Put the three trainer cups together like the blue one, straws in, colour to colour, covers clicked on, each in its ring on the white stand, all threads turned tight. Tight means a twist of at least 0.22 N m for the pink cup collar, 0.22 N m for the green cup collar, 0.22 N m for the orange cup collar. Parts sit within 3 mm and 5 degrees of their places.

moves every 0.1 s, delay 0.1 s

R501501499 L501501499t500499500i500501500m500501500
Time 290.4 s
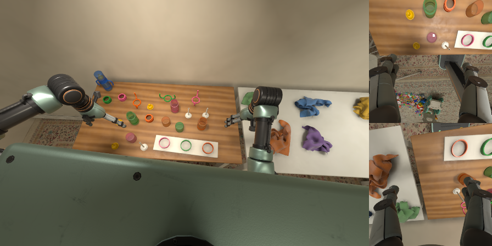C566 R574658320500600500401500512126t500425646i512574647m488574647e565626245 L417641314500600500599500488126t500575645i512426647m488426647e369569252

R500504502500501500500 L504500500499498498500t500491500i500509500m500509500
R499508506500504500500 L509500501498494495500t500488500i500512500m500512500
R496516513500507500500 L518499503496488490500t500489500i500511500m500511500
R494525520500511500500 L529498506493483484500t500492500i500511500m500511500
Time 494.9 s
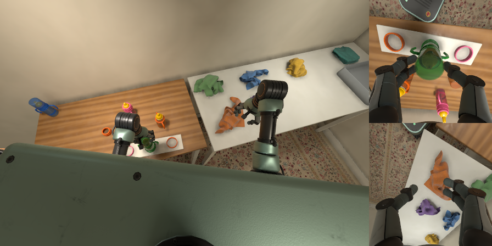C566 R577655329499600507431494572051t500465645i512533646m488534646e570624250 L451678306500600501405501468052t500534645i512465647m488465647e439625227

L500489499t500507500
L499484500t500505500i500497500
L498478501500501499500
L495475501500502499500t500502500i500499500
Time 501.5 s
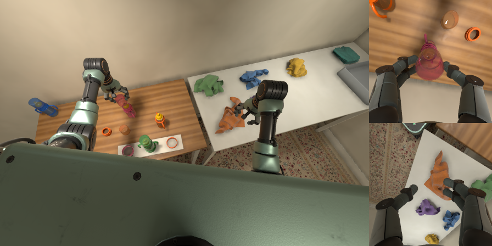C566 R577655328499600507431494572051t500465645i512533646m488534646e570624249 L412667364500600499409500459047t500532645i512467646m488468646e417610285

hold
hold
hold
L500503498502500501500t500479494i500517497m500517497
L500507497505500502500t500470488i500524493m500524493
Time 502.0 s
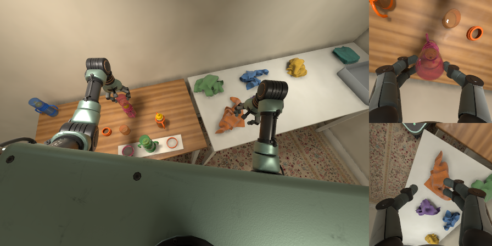C566 R577655328499600507431494572051t500465645i512533646m488534646e570624250 L413668365500600500409500459047t500532645i512467646m488468646e418610285

L501514494511500504500t500463484i500529491m500529491
L502519491516500507500t500463483i500530490m500530490
L503518490516500507500t500463484i500531490m500531490
L503513493513500505500
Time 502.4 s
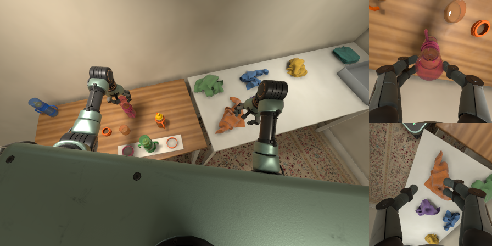C566 R577655328499600507431494572051t500465645i512533646m488534646e570624249 L413674363492598517409500460045t500530645i512468646m488469646e417617271

L502510496
L501508498503500501500
L500505501
L500503501
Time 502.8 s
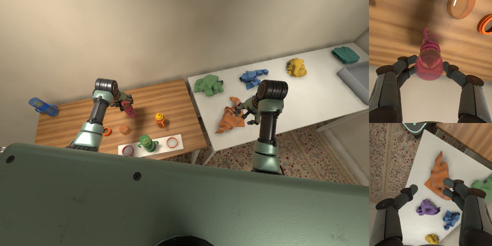C566 R577655329499600507431494572051t500465645i512533646m488534646e570624250 L413678362489596526409500459046t500530645i512467647m488468647e418618267

L499501501
L499501501
L499501502499500500500
L500501502498500499500
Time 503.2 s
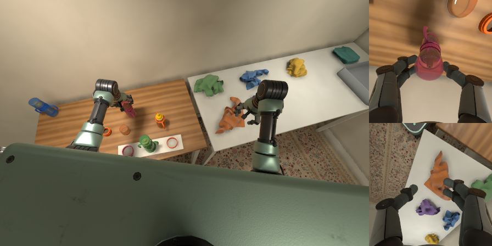C566 R577655328499600507431494572051t500465645i512533646m488534646e570624250 L413678363489596526409500459046t500531645i512467647m488468647e418618268

L499502502495500498500
L498502503492500497500
L498501504491500496500
L499502504491500496500
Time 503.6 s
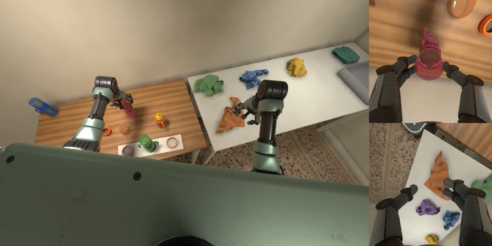C566 R577655329499600507431494572051t500465645i512533646m488534646e570624250 L412679365492598517409500459046t500531645i512467647m488468647e419615276

L498502503491500496500
L499502501491500496500
L500501500493500497500
L501502500495500498500
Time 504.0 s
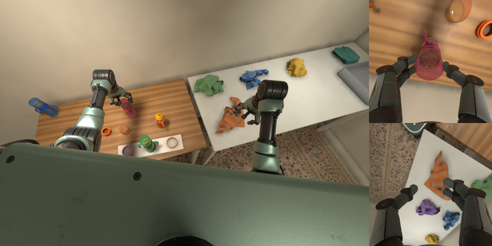C566 R577655328499600507431494572051t500465645i512533646m488534646e570624250 L412680365499600504409500459046t500531645i512467647m488468647e420611285

L500501499
L500500499499500499500
hold
hold
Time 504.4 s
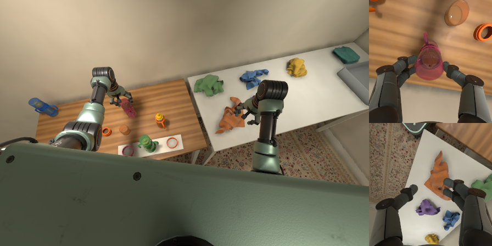C566 R577655328499600507431494572051t500465645i512533646m488534646e570624249 L412680365500600501409500459046t500531645i512467647m488468647e420610286

hold
L501503499
L501505499
L501506499
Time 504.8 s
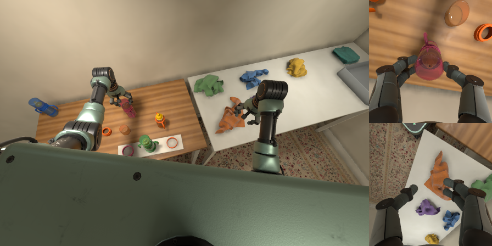C566 R577655328499600507431494572051t500465645i512533646m488534646e570624250 L412681366501600501409501459046t500531645i512467647m488468647e421610287

L500507499
L500509498
L501511498
L501514499
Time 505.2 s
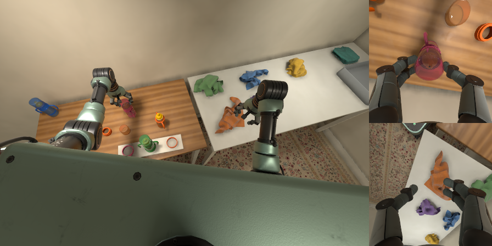C566 R577655329499600507431494572051t500465645i512533646m488534646e569624251 L412681366500600501409501459046t500531645i512467647m488468647e420610288

L500516499499500501500
L500518498
L500519497
L498503502500500500500
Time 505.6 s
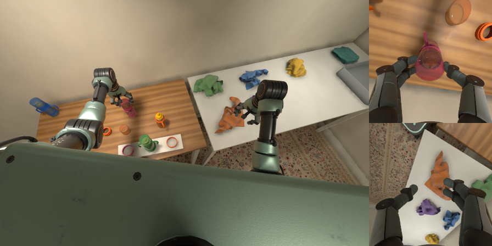C565 R577655330499600507431494572051t500465645i512533646m488534646e569624252 L411682368499600502409500459046t500532645i512468646m488469646e421609290

hold
R498501502
hold
hold
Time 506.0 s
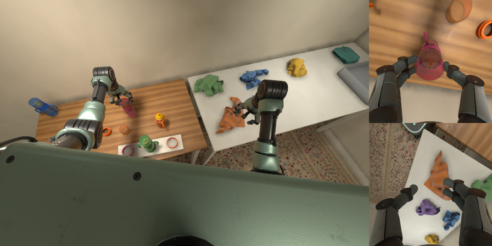C566 R577655329499600507431494572051t500465645i512533646m488534646e570624250 L412681367500600502409500459046t500532645i512468646m488468647e421609288

hold
hold
hold
L500501499
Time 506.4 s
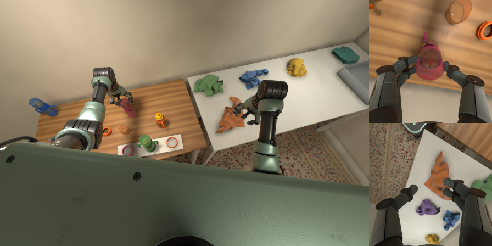C566 R577655329499600507431494572051t500465645i512533646m488534646e569624250 L411681367500600502409501459046t500532645i512468646m488468647e421609288

L499496497500502501500t500466487i500528492m500528492
L498487492501507502500t500469489i500525493m500525493
L497477485502512504500t500466486i500528491m500528491
L498470475502520506500t500463484i500531490m500531490
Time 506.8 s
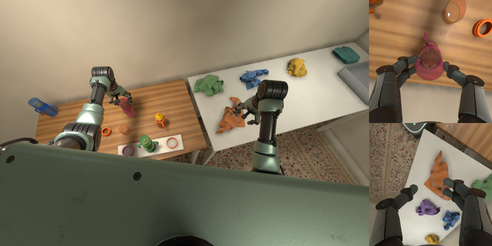C566 R577655328499600507431494572051t500465645i512533646m488534646e570624249 L411677364498600502406499466047t500532645i512468647m488468647e420611285

L500465467503526508500t500462483m500532489
L504466460502530509500
L507468455501534509500
L508474451500537509500
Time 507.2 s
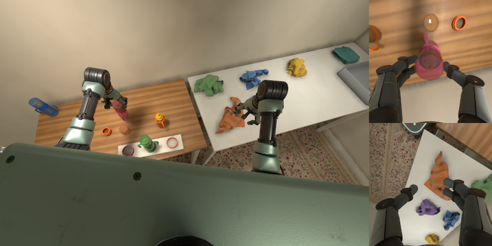C566 R577655328499600507431494572051t500465645i512533646m488534646e570624250 L412661348487599510402486511046t500531645i512468646m488468647e409616264

L508481445499541509500
L508492441497545508500
L507504441495548506500
L506516443494549504500
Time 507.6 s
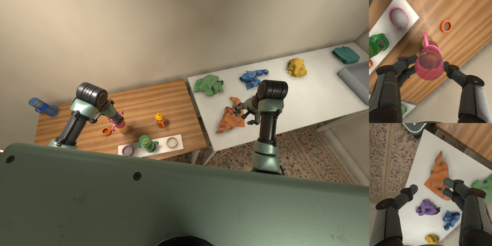C566 R577655329499600507431494572051t500465645i512533646m488534646e570624250 L415657325484597516430477568046t500531645i512468646m488468647e394608242

L506524445493550501500
L507526450492547499500
L506524456493542498500
L505518467495531498500
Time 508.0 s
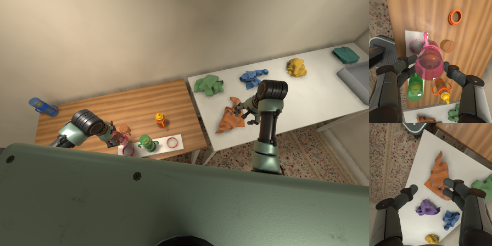C566 R577655329499600507431494572051t500465645i512533646m488534646e570624250 L418667304494599514489485598046t500531645i512468646m488468647e382593229

L505513476497521498500
L504507486498512499500
L502503494499505499500
hold
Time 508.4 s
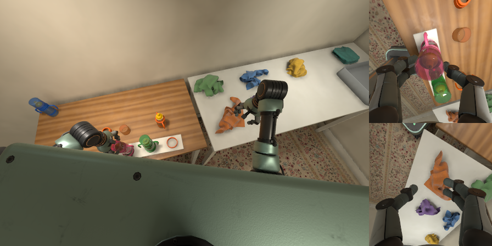C566 R577655329499600507431494572051t500465645i512533646m488534646e570624250 L419671297499599512510489599046t500531645i512468646m488468647e379589226

hold
hold
hold
L501502499
L501504499
